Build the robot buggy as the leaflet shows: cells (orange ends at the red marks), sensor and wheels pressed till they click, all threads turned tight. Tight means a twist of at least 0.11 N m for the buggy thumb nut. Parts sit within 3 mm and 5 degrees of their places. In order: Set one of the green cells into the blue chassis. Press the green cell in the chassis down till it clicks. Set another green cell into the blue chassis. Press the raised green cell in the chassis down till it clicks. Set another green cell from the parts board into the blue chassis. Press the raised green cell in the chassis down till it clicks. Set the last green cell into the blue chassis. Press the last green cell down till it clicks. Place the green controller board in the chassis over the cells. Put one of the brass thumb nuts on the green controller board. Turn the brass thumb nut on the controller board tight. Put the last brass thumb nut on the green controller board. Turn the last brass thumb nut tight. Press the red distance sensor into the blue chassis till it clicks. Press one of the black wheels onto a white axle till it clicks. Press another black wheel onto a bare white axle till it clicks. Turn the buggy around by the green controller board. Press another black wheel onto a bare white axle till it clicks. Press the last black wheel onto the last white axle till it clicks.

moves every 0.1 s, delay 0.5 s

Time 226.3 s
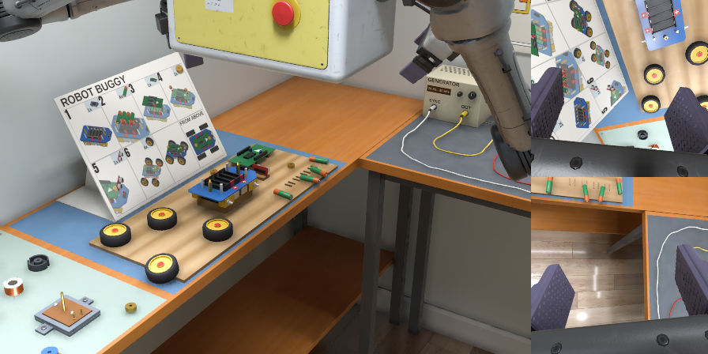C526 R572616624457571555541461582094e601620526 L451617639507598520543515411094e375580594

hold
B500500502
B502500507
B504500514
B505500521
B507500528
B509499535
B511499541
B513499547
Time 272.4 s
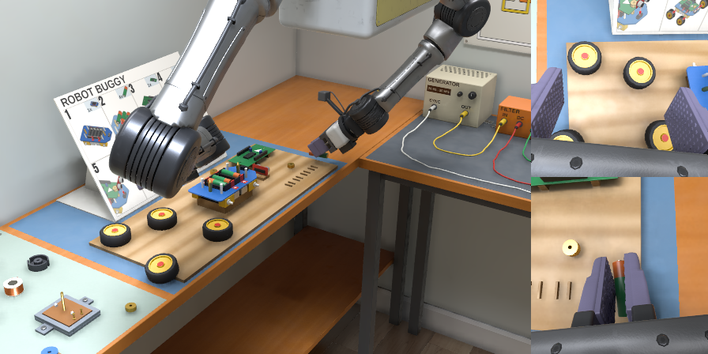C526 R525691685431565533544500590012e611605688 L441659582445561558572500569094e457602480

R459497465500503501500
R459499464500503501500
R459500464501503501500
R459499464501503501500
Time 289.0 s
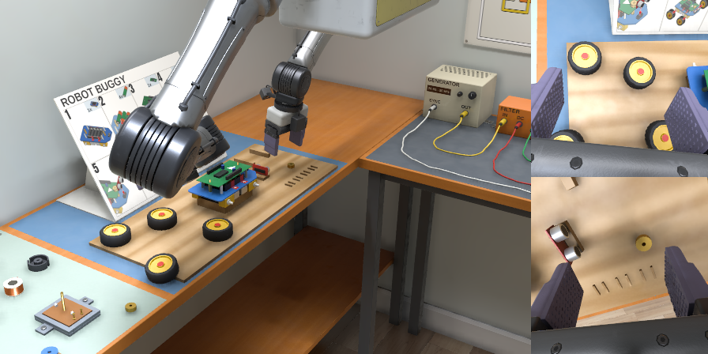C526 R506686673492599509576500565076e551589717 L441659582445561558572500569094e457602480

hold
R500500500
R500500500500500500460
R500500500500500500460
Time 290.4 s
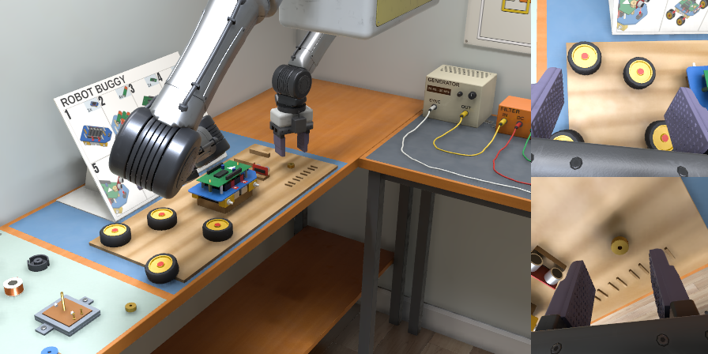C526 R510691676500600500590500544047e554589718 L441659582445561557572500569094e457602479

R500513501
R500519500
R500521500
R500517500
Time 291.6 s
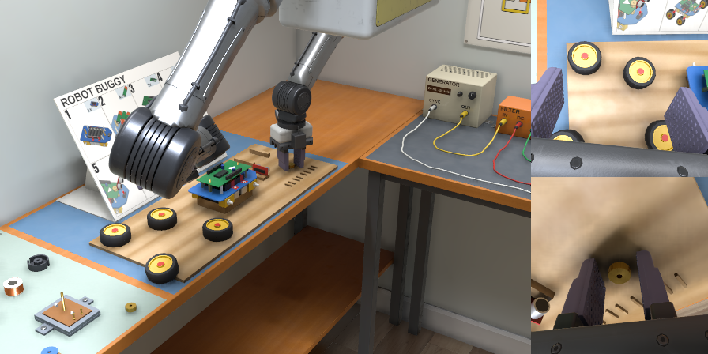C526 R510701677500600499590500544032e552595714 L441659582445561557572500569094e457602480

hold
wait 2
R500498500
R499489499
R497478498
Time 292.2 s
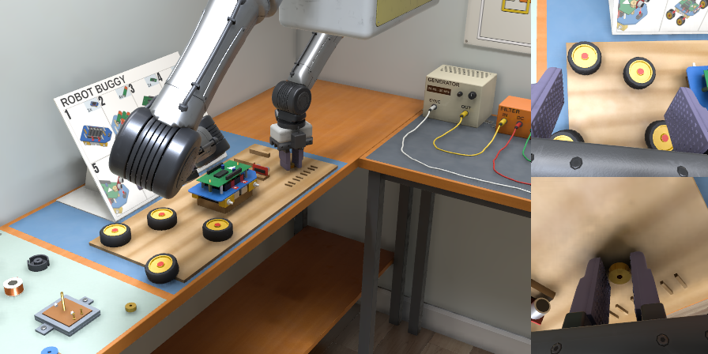C526 R510701677500600499590500544018e552595714 L441659582445561557572500569094e457602479

R493466492
R487459485500498500500
R479462476500492500500
R472470468500485500500
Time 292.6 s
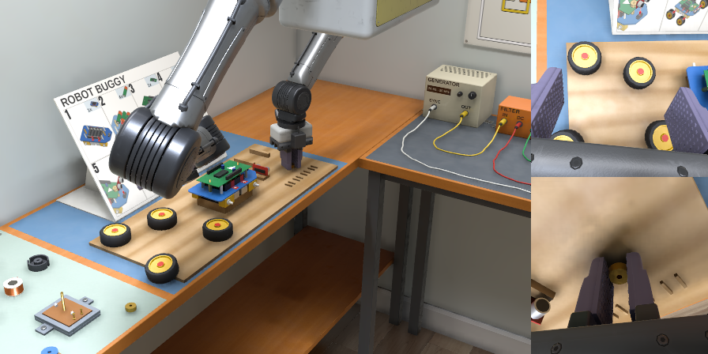C526 R510701677500600499590500544016e552595714 L441659582445561557572500569094e457602479

R468481462500478500500
R466489460500474500500e449501484
R465495460500472500500
R465497460500471500500
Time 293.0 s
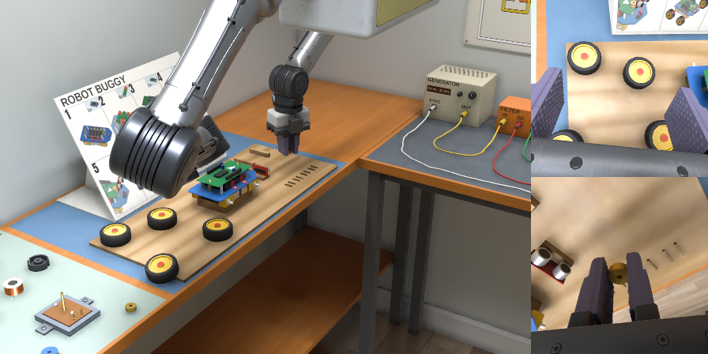C526 R507688673500600500589501545016e552589717 L441659582445561558572500569094e457602479

R466497460500471500500
R466497460500471500500
R465497460500471500500
R466498461499471500500
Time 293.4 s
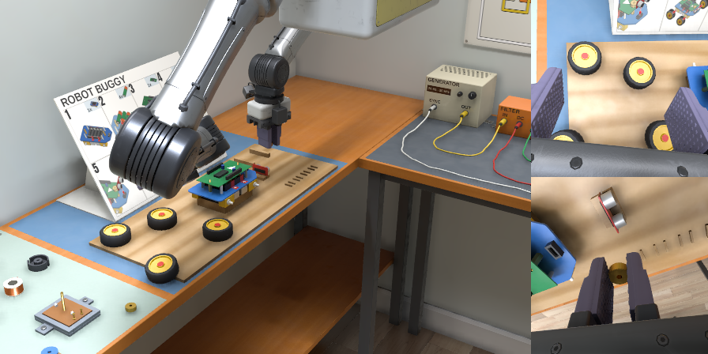C526 R494678658500600500573500569016e536589714 L441659582445561557572500569094e457602480

R468498462499472500500
R471500466500475500500
R480506476500483501500
R489511487500491501500
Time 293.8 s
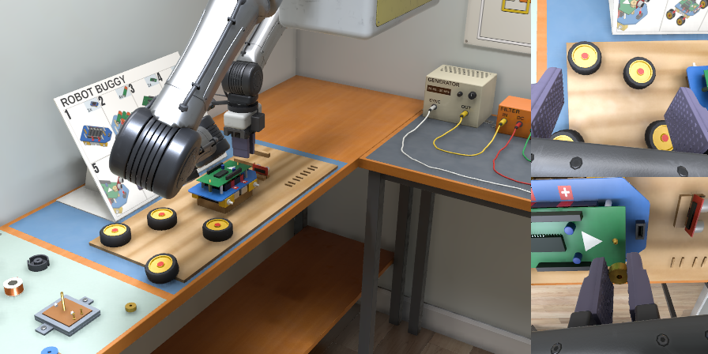C526 R479677642500600500537500593016e514589702 L441659582445561557572500569094e457602480

R497509497
hold
hold
R500500500
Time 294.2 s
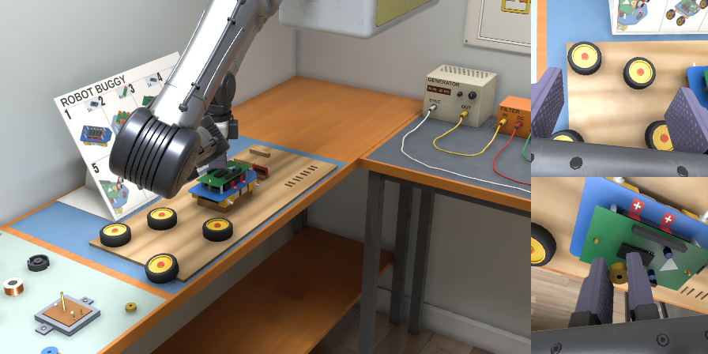C526 R466677626500600500497500600016e498588687 L441659582445561557572500569094e457602480

hold
R500502500
R499505501
R499506501500500499500
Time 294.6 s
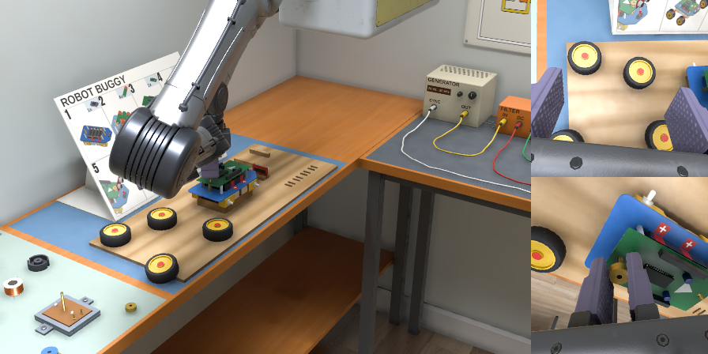C526 R463680623500600500489500599016e496589683 L441659582445561557572500569094e457602480

R500504500
R500503500
R500503500
R500503500
R500500500
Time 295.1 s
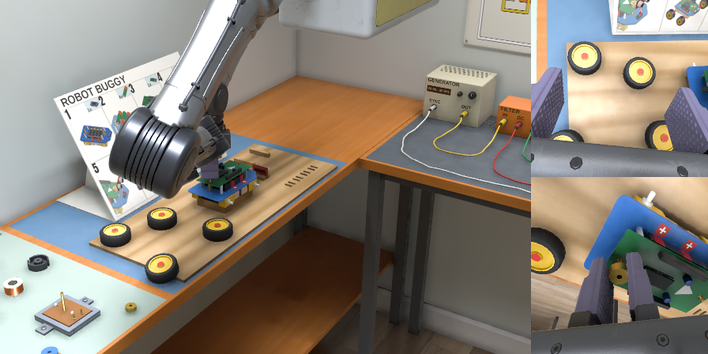C526 R462681623500600500490500599016e496590682 L441659582445561558572500569094e457602479

hold
hold
hold
hold
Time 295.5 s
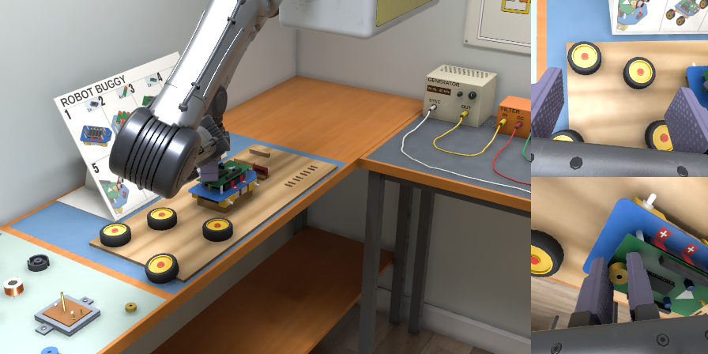C526 R462682623501600500490501599016e496590682 L441659582445561557572500569094e457602479

hold
R500499500500500500512 L500500500500500500460
L500500500500500500460
L500500500500500500460
L500500500500500500460
L500500500500500500460
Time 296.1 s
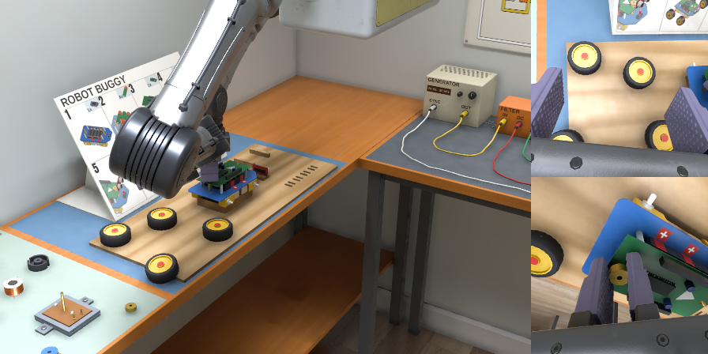C526 R462682623501600499490501599016e496591682 L441659582445561557572500569094e457602479

L500500500500500500460
L500500500500500500467
hold
hold
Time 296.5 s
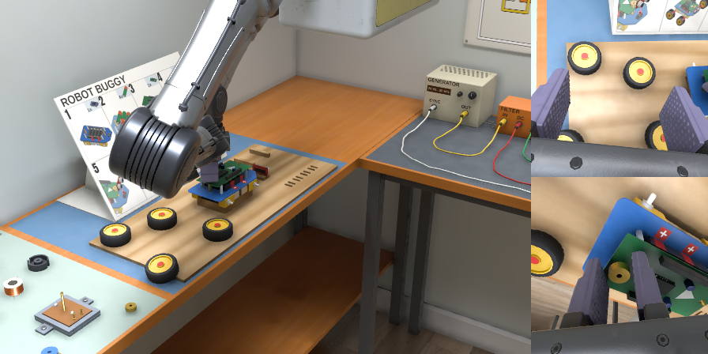C526 R462682623501600499490501599028e496590682 L441659582445561558572500569079e457602479

hold
hold
R500494500 L500496501501499498500
R500484500 L501490502502497494500
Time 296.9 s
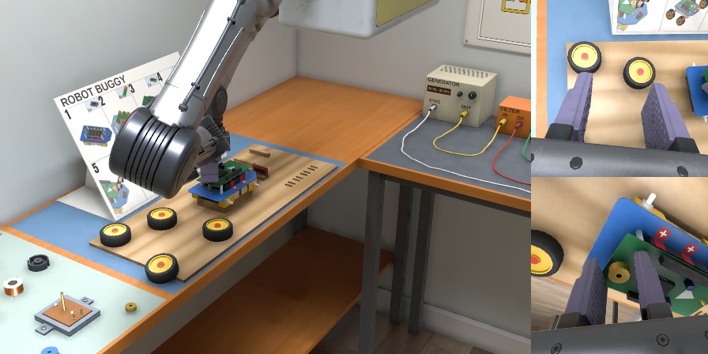C526 R462682623501600499490501599028e496590682 L441659582445561558572500569043e457602479

R500478503499499506500 L502490505504492489500
R501480506496498514500 L504497509506488483500
R504487509492497520500 L507504512508485479500
R504494510490496524500 L507506512509484478500
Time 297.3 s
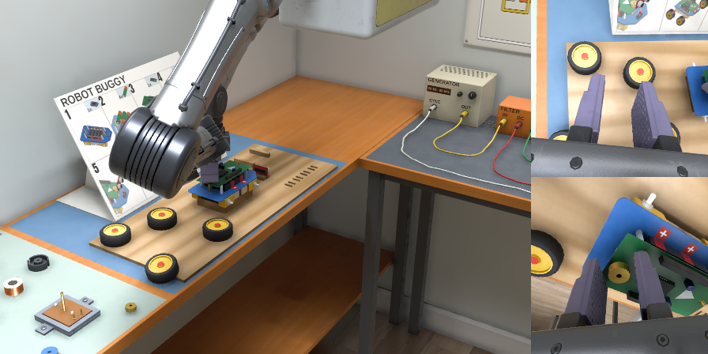C526 R462682623501600499490501599028e496590682 L441659582445561558572500569028e457602479

R504498510490493525500 L506506511509483479500
R505499510490491524500 L506506511508482479500
R505498511490489523500 L507506511507481478500
R506497511490487523500 L506506512507481478500
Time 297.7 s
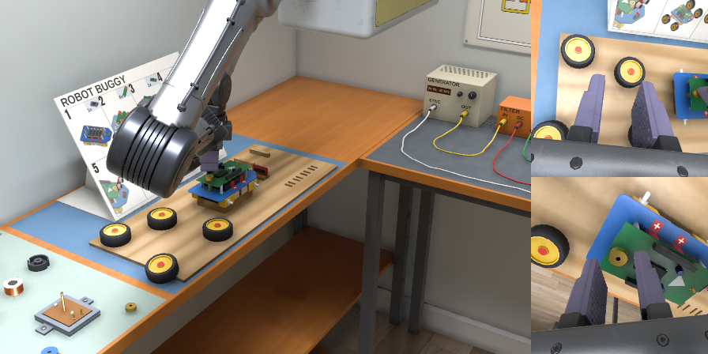C526 R462674624491600497488502599028e498586688 L442656584449566555564485576028e456602480

R507497511491484522500 L506506511507481479500
R509498511493481520500 L506506511506481480500
R509498512494479517500 L507506512505480480500
R510498512496477515500 L506506512504479480500
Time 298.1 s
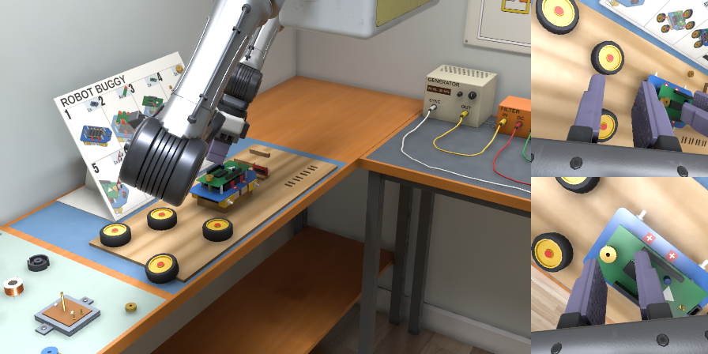C526 R464673628459589481477510597028e514590701 L445659589458574553534459585028e459608484

R511499513498476512500 L507506512503479480500
R511500511500477509500 L507506512503479480500
R508503509501482506500 L507506513503479480500
R506509505501488503500 L506506513502478481500
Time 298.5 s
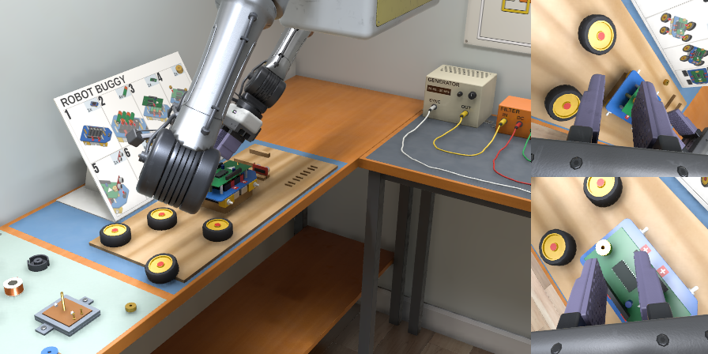C526 R467671633441569459452511587028e533595709 L447661594468581550494446584028e463614489

R503509502501494501500 L507506513500478482500e522517525
R501505500 L507507514498478482500
L507507514497477483500
R500500500 L507506514496476484500
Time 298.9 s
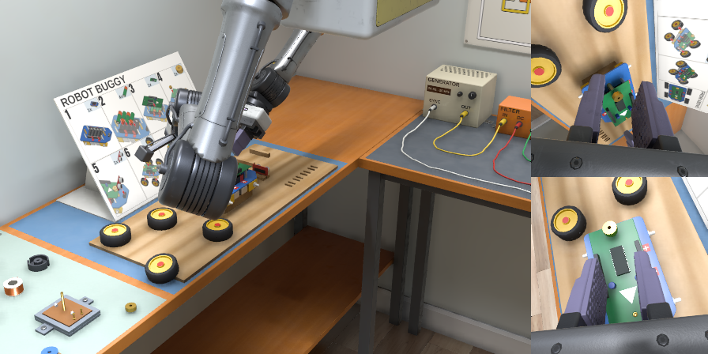C526 R472671638447557437424502565028e541594712 L450664599479586546454450573028e470621496

L508506513495475485500
L507507514494475486500
L507507513493475488500
L506506513492474490500
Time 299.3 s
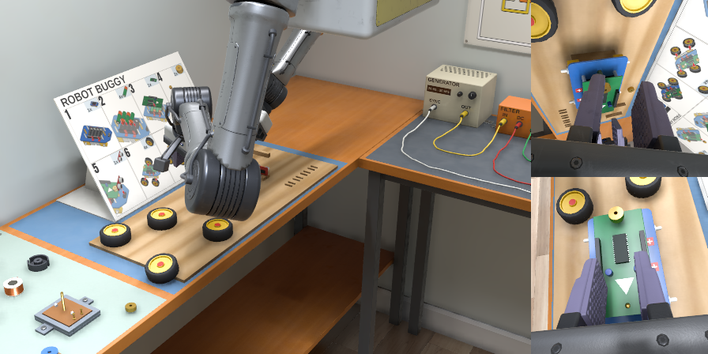C526 R474674639453557432417499556028e541594712 L453667605489591541421467552028e478628506

L506506513491474491500
L506506514491473493500
L506506513491473495500
L507507512491473496500
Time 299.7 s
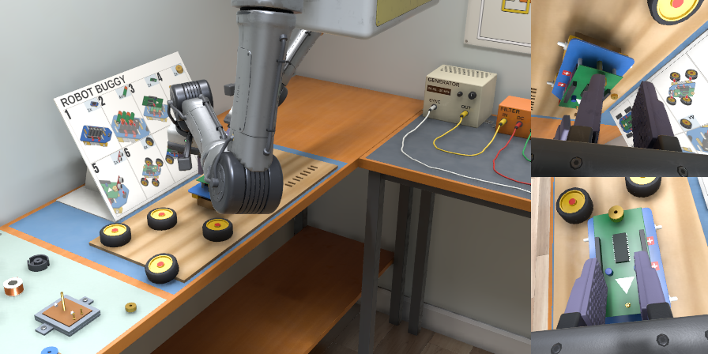C526 R474674639453557432417499556028e541594712 L456669610497595532403490521028e487633520

L506506512491473497500
L505506512491475499500
L504506509492480499500
L503507506494486499500
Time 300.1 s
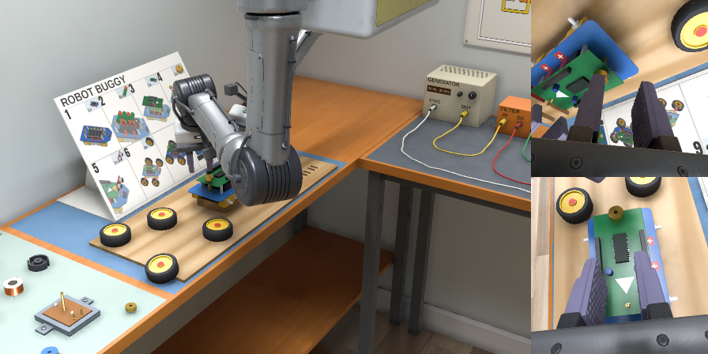C526 R474674639453557433418499557028e541594712 L459672616500598519402504482028e495636534

L501506503497492500500
hold
hold
hold
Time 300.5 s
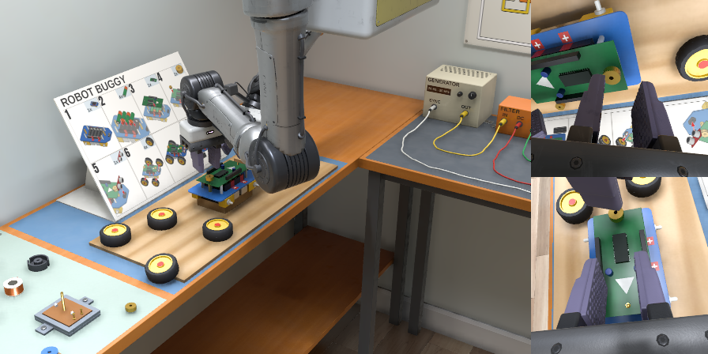C526 R474674639453557432418499557028e541594712 L462675621500600506416503445028e503636548

R500500500500499500540
R500500500500499500540
R500500500500500500540
R500500500500500500540
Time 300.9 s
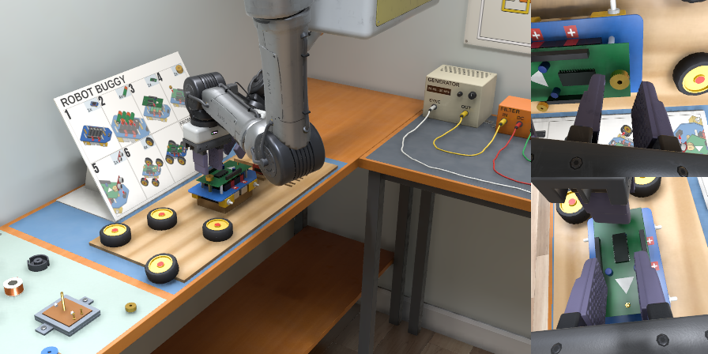C526 R474674639453557432418499557028e541594712 L462677623500600500425500434028e505635553

R500500500500500500537
hold
hold
hold
hold
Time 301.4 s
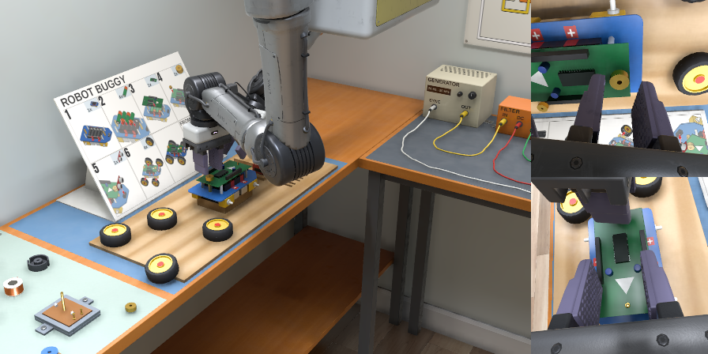C526 R474674639454557432417499556042e541594712 L462677623500600500425500434028e505635553

hold
R500502500 L500501500
R500511500 L501506500
R500520501500500499500 L501511499
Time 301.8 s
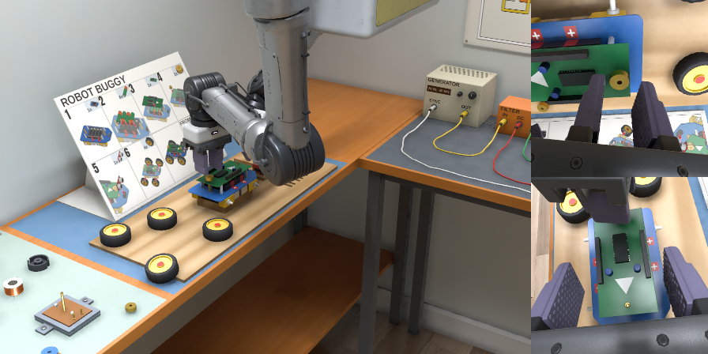C526 R474674639454557432417499556078e541594712 L462677623500600500424500434028e505635553

R501522500 L501513498
R500517500 L501511499
R500510501 L501506500
R500503501
hold
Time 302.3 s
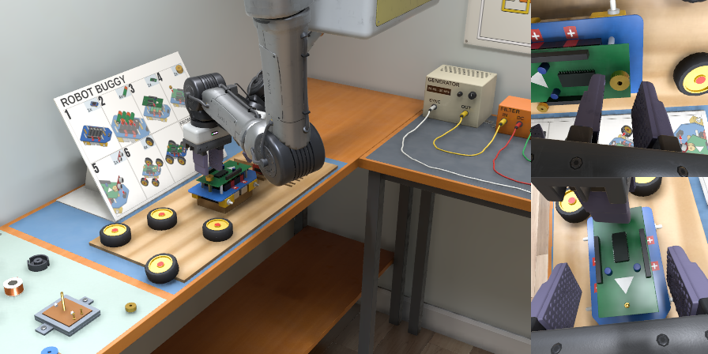C526 R474676639454557432417499556079e541595711 L462678623500600500424500434028e505635553

hold
R500500500500500500468 L500500500500500499472
hold
L499500500500500500500
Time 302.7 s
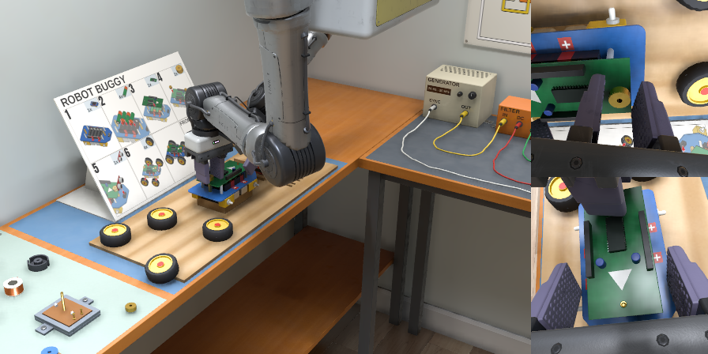C526 R474683639454557432417500556079e542600707 L463682622500600500424500434028e505635552

hold
L500500500
hold
hold
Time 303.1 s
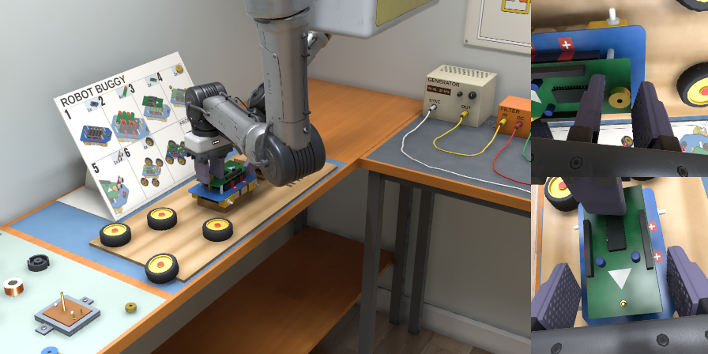C526 R474683639454557432417500556079e542600707 L463682622500600500424501434028e505635552

hold
L500500500500502500500
L500500500500512500500
L500500500500525500500
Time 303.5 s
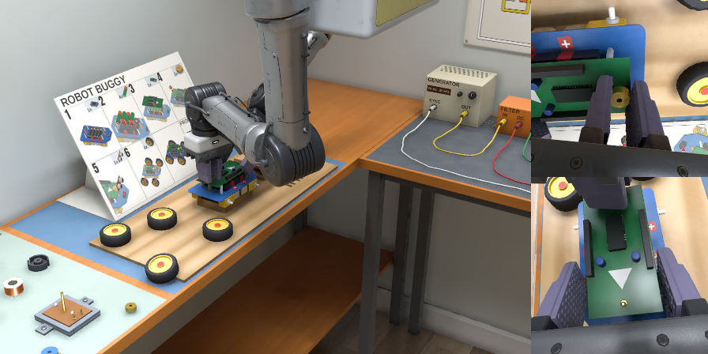C526 R474683640454557432417500556063e542600707 L463682622500600500424500434016e505635552

L499500500500539500500
L500500500500550500500
L500500500500555500500
L500500500500555500500e464498487
L500500500500555500500
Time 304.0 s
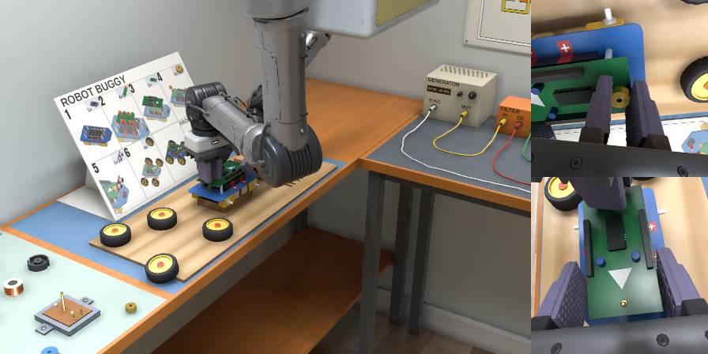C526 R474683640454557432417500556063e542600707 L463682622500600500417500444016e503635551

L500500501500555500500
L500500500500555500500
L500500500500556500500
L500500500500556500500
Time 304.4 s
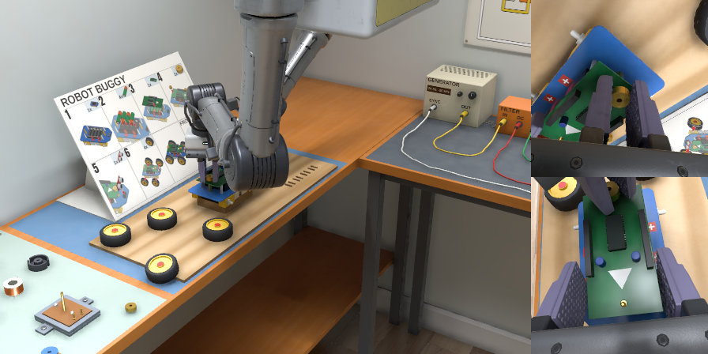C526 R474683640454557432417500556063e542600707 L463682622500600500401500513016e489636545

L500500500500555500500
L500500500500555500500e470488501
L500500500500555500500
L500500500500555500500
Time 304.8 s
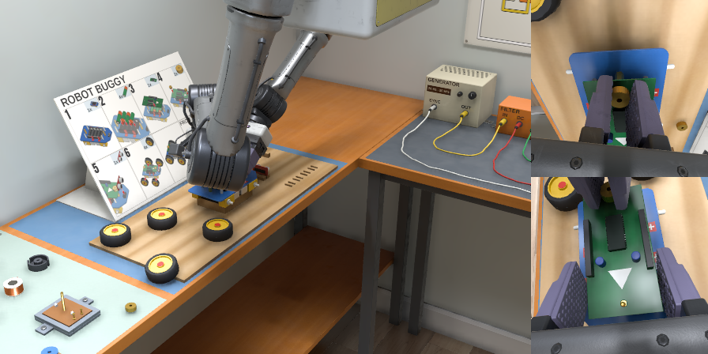C526 R474683640454557432417500556063e542600707 L463682622500600500441500581016e473633542

L500500500500555500500
L500500500500556500500
L500500500500553500500
L500500500500543500500e484488506
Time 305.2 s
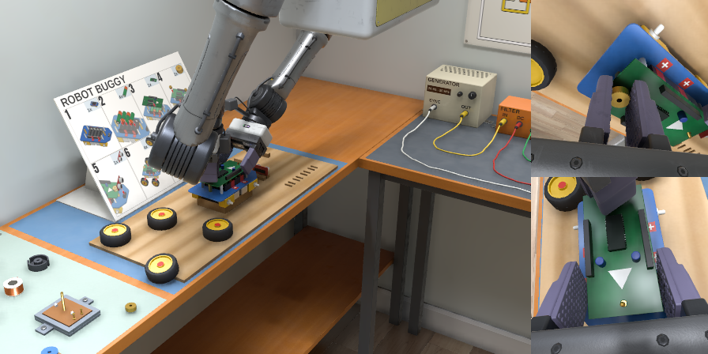C526 R474683640454557432417500556063e542600707 L463683622500600500519500598016e459628541

L500500500500530500500
L500500500500516500500
hold
hold
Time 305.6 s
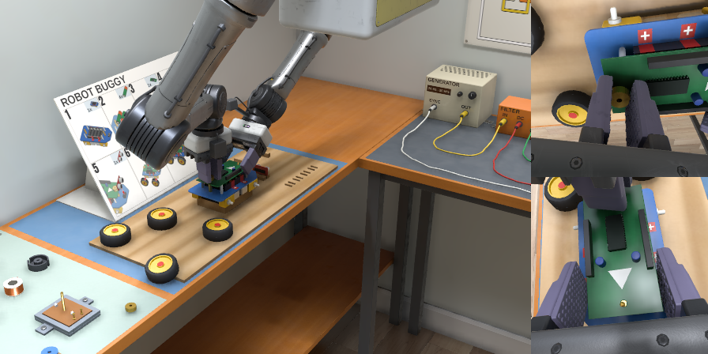C526 R474683640454557432417500556063e542600707 L463683623500600500584500554016e446621544

L500500500500500500512
hold
hold
hold
